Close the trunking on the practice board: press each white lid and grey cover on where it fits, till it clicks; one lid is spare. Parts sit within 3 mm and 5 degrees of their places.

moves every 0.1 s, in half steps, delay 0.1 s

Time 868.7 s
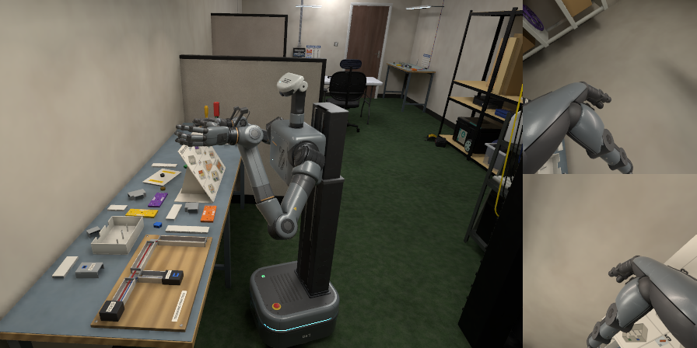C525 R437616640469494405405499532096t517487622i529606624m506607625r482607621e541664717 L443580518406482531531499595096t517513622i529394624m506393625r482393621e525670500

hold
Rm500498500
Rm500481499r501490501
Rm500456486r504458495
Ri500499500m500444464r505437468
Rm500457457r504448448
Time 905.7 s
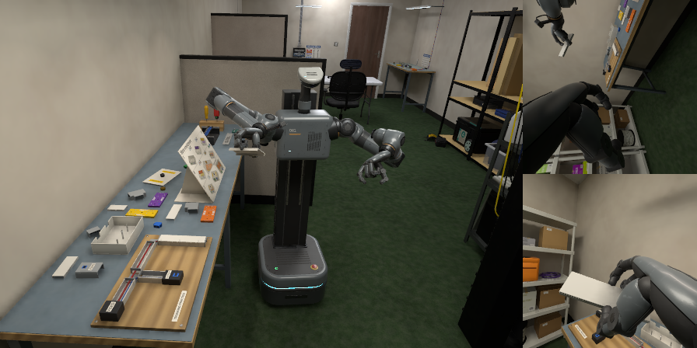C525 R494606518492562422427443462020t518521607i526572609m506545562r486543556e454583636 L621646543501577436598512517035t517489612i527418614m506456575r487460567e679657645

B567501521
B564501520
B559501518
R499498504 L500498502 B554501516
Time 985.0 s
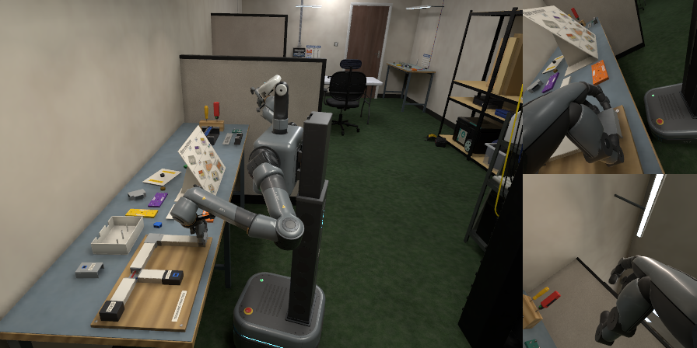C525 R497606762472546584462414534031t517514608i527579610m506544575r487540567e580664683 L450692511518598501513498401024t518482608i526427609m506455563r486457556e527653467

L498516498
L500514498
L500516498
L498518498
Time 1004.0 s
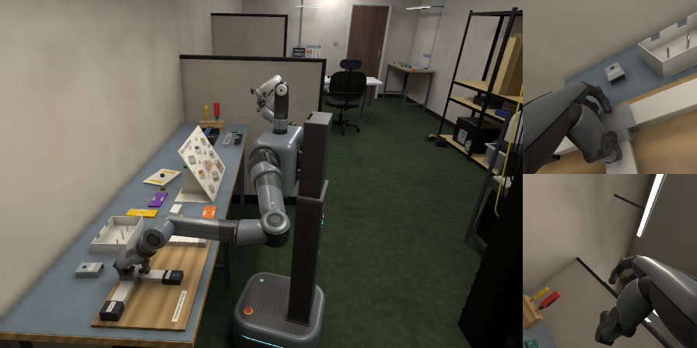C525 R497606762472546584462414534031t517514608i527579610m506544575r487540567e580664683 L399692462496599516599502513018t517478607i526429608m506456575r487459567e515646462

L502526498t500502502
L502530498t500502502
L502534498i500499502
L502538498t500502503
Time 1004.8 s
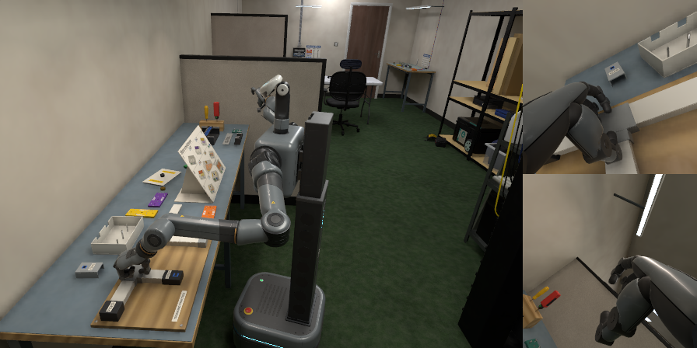C525 R498606763472546584463414535031t517514608i527579610m506544575r487540567e580664683 L399692462496599515599502513018t517478606i526429608m506456575r487459567e515647462

hold
L502512500502500500500t499501502i500500499
hold
Lt499501502
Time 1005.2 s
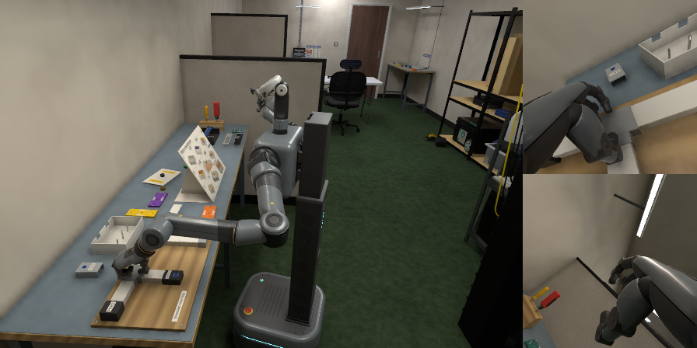C525 R497606762472546584462414534031t517514608i527579610m506544575r487540567e580664683 L398691462496599516599502512021t517480608i526428610m506456575r487459567e514647462

Lt499503502i500499500
R495500497 L502492498500498500500t500509503i501493501
L499466496t500517508i501489507
L488450500498486500500t500513507
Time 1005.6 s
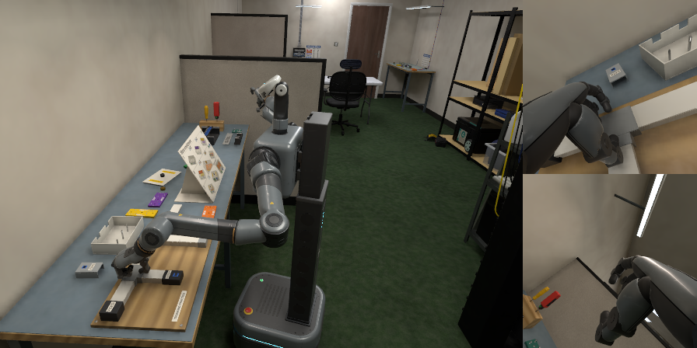C525 R497606762472546584462414534031t517514608i527579610m506544575r487540567e580664683 L398690462496599516599502513028t517485611i527424610m506456575r487459567e515647462

L477450506494470501500t500504503
L467468510493456505500t500498500
L461488511493448507500
R500500500 L457498512495446507500
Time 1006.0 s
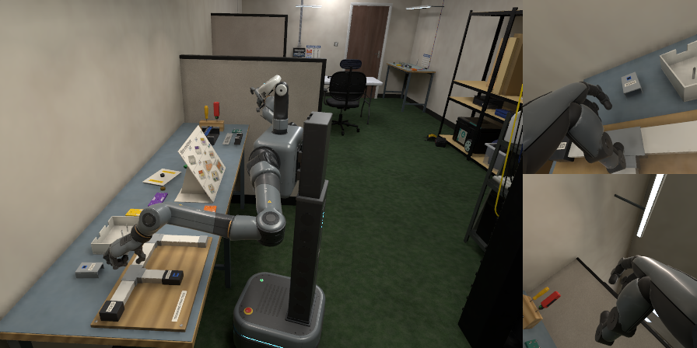C525 R497606762472546584462414534031t517514608i527579610m506544575r487540567e580664683 L393681463491599511593505537039t517492616i527417616m506456575r487459567e512645461

L454502514497444507500
L454502514499442504500e431494500
L456500514501442504500
L455500512503442506500
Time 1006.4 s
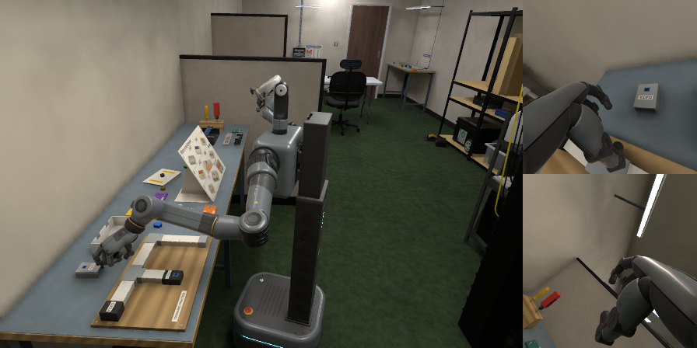C525 R497606762472546584462414534031t517514608i527579610m506544575r487540567e580664683 L383681465484599503569509572038t517491615i527417616m506456575r487459567e500645461

L455502512505442505500
L455500510505444505500
L455500510505444505500
L453500512507442503500
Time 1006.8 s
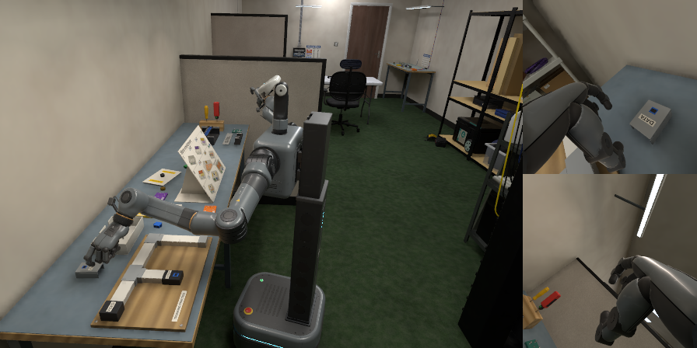C525 R497606762472546584462414534031t517514608i527579610m506544575r487540567e580664683 L373681467479598499532508594038t517491615i527417616m506456575r487459567e482645465

L454500514509444503500
L456504514509448503500
L459510511508452501500
R502500500 L469520509506464501500
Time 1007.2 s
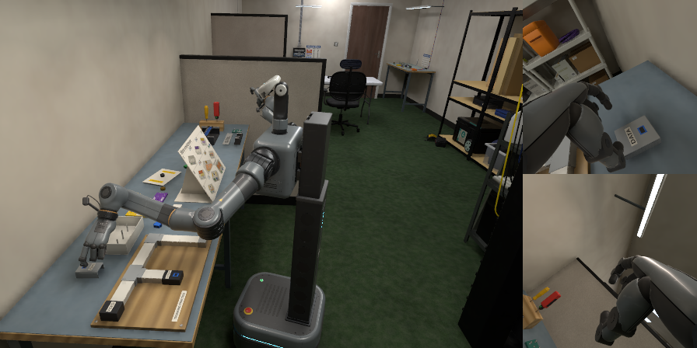C525 R496606762472546584462414534031t517514608i527579610m506544575r487540567e580664683 L364682469479598496491502600038t517491615i527417616m506456575r487459567e462650476

L481528507502476502500
L492524503500488500500
hold
hold
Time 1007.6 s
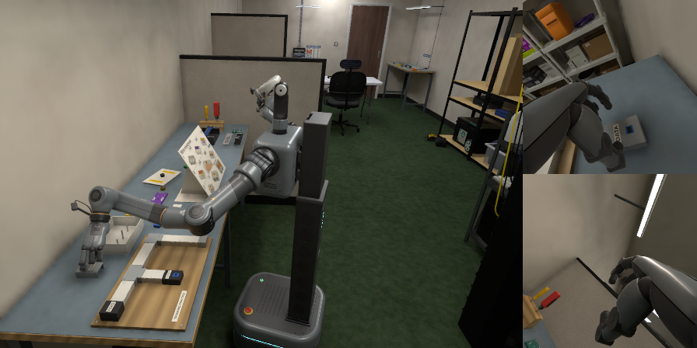C525 R497606762472546584462414534031t517514608i527579610m506544575r487540567e580664683 L360687471480598495476500597038t517491615i527417616m506456575r487459567e453653485

L500500500
hold
L496508503
L494518503502502502500
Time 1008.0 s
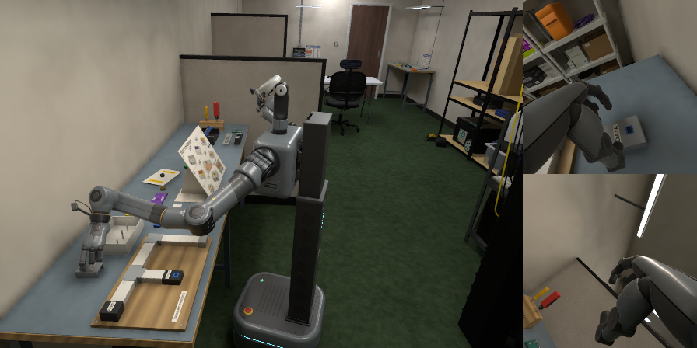C525 R497606762472546584462414534031t517514608i527579610m506544575r487540567e580664683 L360687471480598495476500597038t517491615i527417616m506456575r487459567e453653485

L494528503502504502500
L494532503
L496532503500502500500
L498528502
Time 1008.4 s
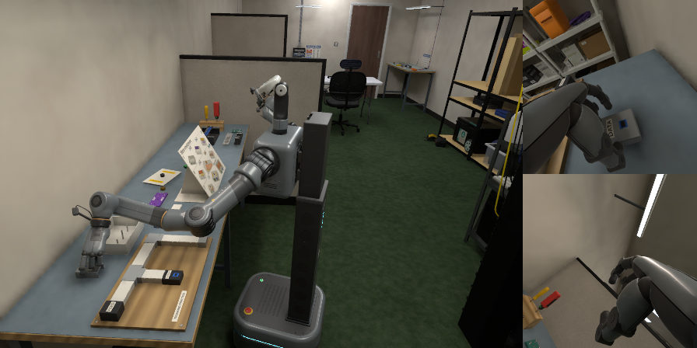C525 R497606762472546584462414534031t517514608i527579610m506544575r487540567e580664683 L359693471479598496478499597038t517491615i527417616m506456575r487459567e453655486

L500520502
L500512500e504498497
hold
hold
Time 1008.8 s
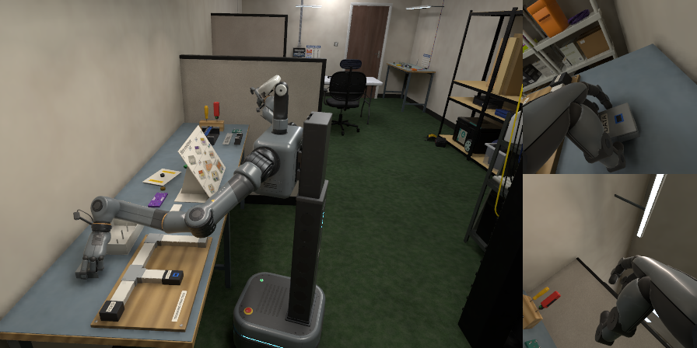C525 R497606762472546584462414534031t517514608i527579610m506544575r487540567e580664683 L359697472479598496478499598038t517491615i527417616m506456575r487459567e454656486

hold
L500500500t500495494i500504494
Lt500490492i499510492
Lt500488493i499511494
Lt500492497
Lt501495501m500500499r500500499
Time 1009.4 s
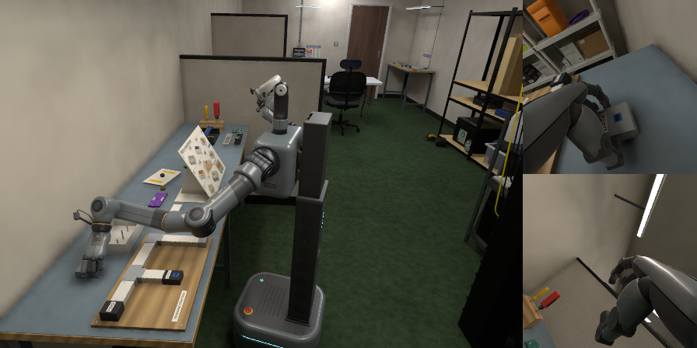C525 R497606762472546584462414534031t517514608i527579610m506544575r487540567e580664683 L358697472479598496478499598028t517484609i527423610m506456575r487459567e454656486

Lt502484499i499517495m500500497r500500497
Lt503472494i498526489
Lm500500497r500500497
Lt504471488i498526486m500500497r500500497
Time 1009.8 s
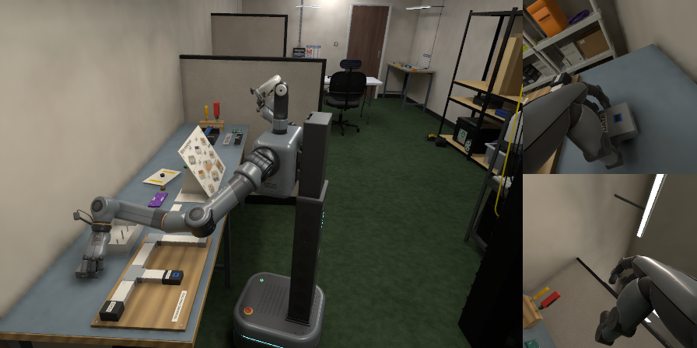C525 R497606762472546584462414534031t517514608i527579610m506544575r487540567e580664683 L358697472479598496478499598027t516484610i527425610m506456573r487459565e454656486

Lm500500497r500500497
Lt506472488m500500497r500500497
Lm500500497r500500497
hold
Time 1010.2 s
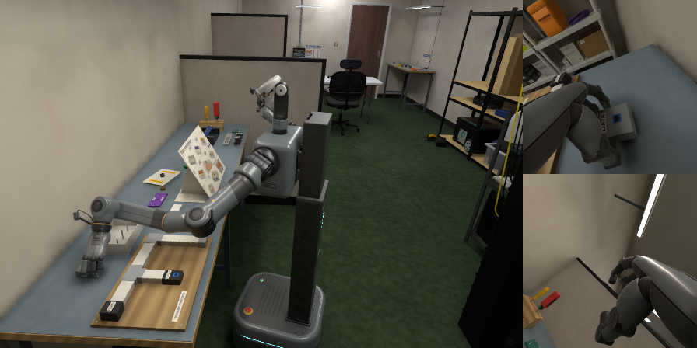C525 R497606762472546584462414534031t517514608i527579610m506544575r487540567e580664683 L358697472479598496478499598026t514483609i527424610m506456569r487459561e454656486

L500492500m500500497r500499497
L502472500500502500500
L506448499498508500500
L518428497496522501500t507472489m500500497r500499499
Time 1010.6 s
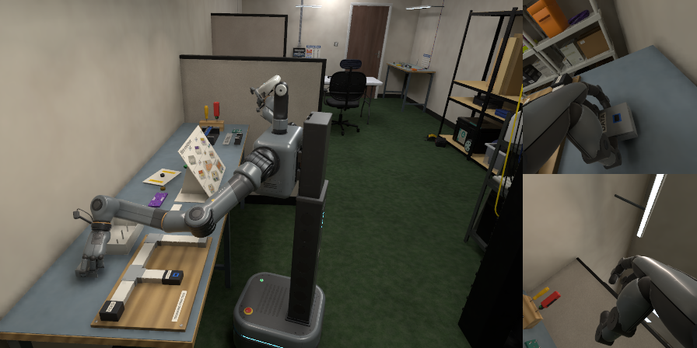C525 R497606762472546584462414534031t517514608i527579610m506544575r487540567e580664683 L359695472479598497479499598026t514483609i527424610m506456566r487459558e454655486

L530416495490536500500
L541412491484546503500
L545416492482552503500e581444429
L546420494480554501500
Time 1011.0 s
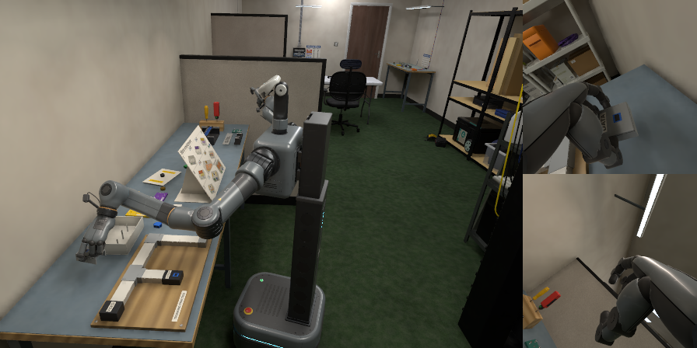C525 R497606762472546584462414534031t517514608i527579610m506544575r487540567e580664683 L364678470477597494503506600026t516483609i527424610m506456563r486458557e463649475

L544426496480554501500
L544438496480554499500
L546450496479554498500
L545460492481554493500
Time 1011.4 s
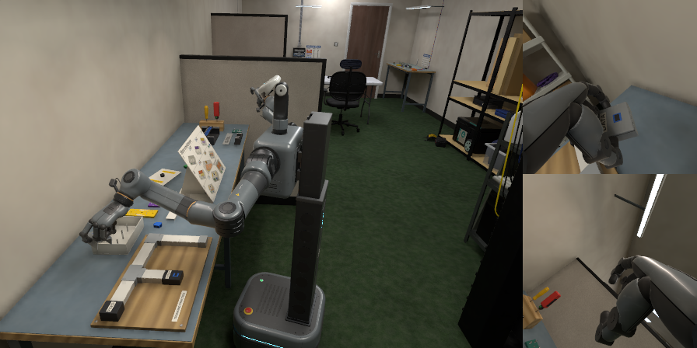C525 R497606762472546584462414534031t517514608i527579610m506544575r487540567e580664683 L374662469472596490542522588026t516483609i527424610m506456563r486458557e482638463

L545466490480554491500
L547472490482554491500
L545478492482554491500
L545484492484554489500
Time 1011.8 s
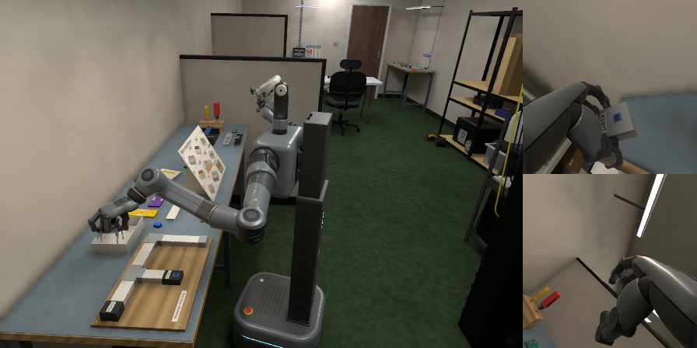C525 R497606762472546584462414534031t517514608i527579610m506544575r487540567e580664683 L384654468473595487575529560026t516483609i527424610m506456563r486458557e499643461

L545490492483554487500e559502502
L544494494485554486500
L544496494485554486500
L544498494487554484500
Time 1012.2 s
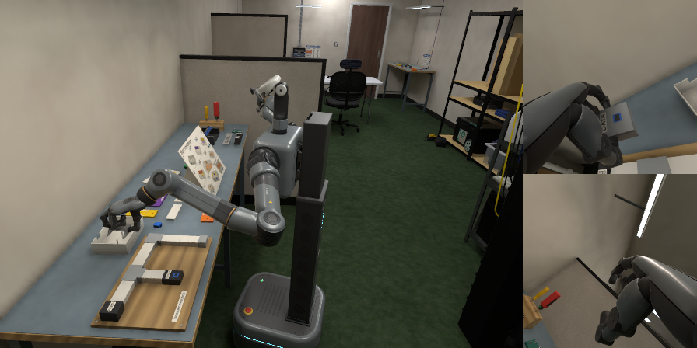C525 R497606762472546584462414534031t517514608i527579610m506544575r487540567e580664683 L394652466476596486594527521026t516483609i527424610m506456563r486458557e512645461

L543502492487554484500
L543506492489554484500
L543512492493556481500
L543516492495556481500
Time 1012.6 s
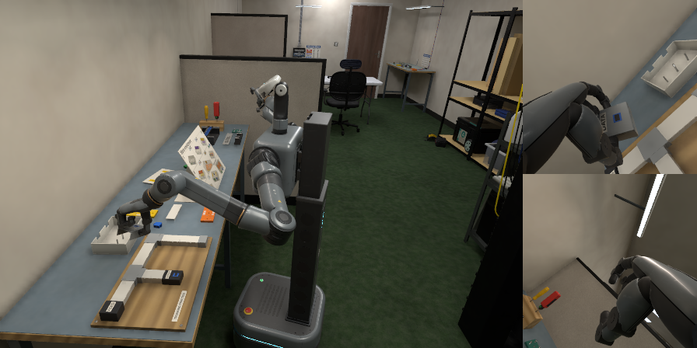C525 R497606762472546584462414534031t517514608i527579610m506544575r487540567e580664683 L404652465481597485597516480026t516483609i527424610m506456563r486458557e519644462

L541520493497554480500
L541526493498554478500
L541534493500554478500
L541544493504554477500e481484493
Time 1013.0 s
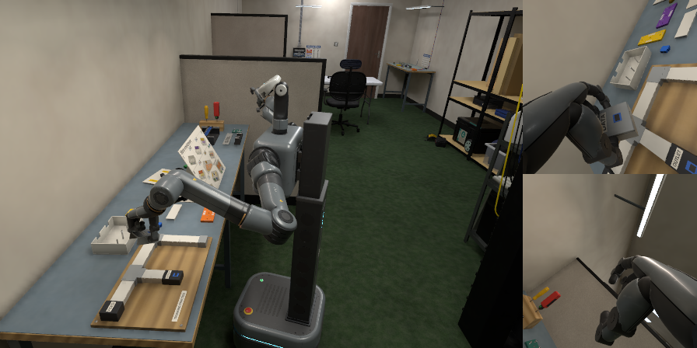C525 R497606762472546584462414534031t517514608i527579610m506544575r487540567e580664683 L413657463489599488582502442026t516483609i527424610m506456563r486458557e518643462

L539552493508554474500
L537560491510552474500
L537564491512550478500
L533566494515546479500
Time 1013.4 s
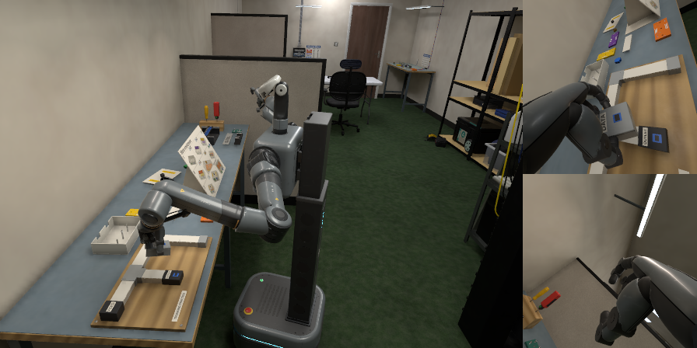C525 R497606762472546584462414534031t517514608i527579610m506544575r487540567e580664683 L423668462504600494552493415026t516483609i527424610m506456563r486458557e514641460

L530564495513538481500
L520554497508528488500
L514540498505516493500e490500500
L506520499e496496499
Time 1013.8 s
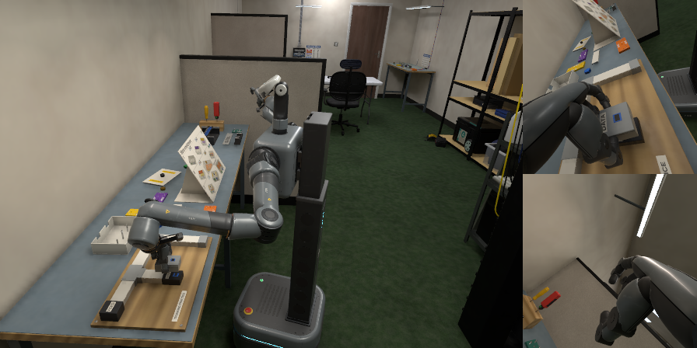C525 R497606762472546584462414534031t517514608i527579610m506544575r487540567e580664683 L429681461515599500524496403026t516483609i527424610m506456563r486458557e508641460

hold
hold
hold
L498508502500504502500
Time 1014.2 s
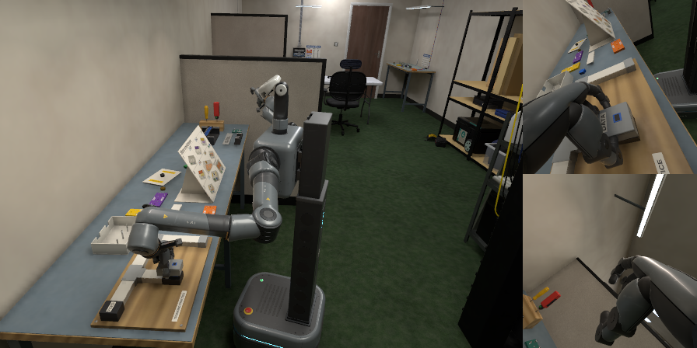C525 R497606762472546584462414534031t517514608i527579610m506544575r487540567e580664683 L430684460517599501522497402026t516483609i527424610m506456563r486458557e508641460

L499514504501508504500
L498516502500508502500
L500512502t507472489i498526485m500499500
L500506500
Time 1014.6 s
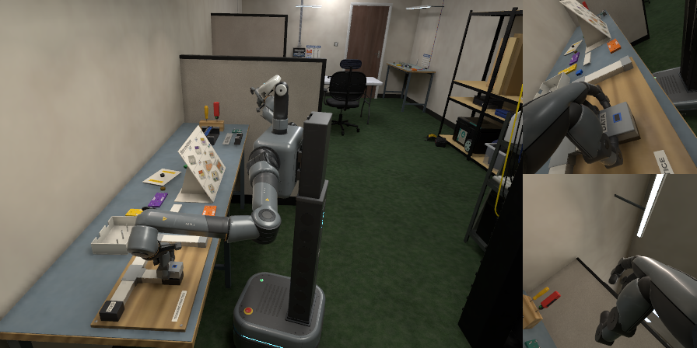C525 R497606762472546584462414534031t517514608i527579610m506544575r487540567e580664683 L430687461516599500517498402026t516483609i527424610m506456563r486458557e507642460

L500502500
hold
hold
L498500502500504502500
L498502502503508504500
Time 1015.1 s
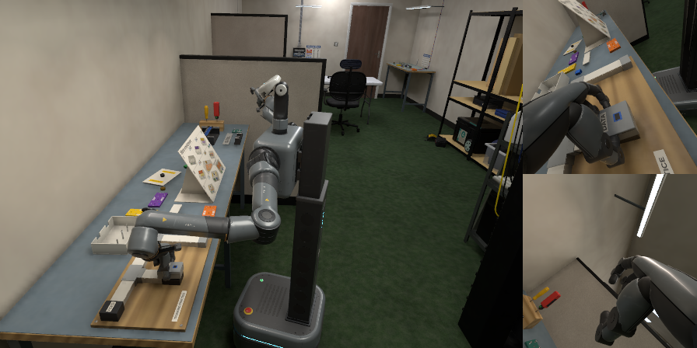C525 R497606762472546584462414534031t517514608i527579610m506544575r487540567e580664683 L430687461515599500517498402027t518483609i527424609m506455563r486458557e507642460

L500504502503506504500
hold
hold
L500500500
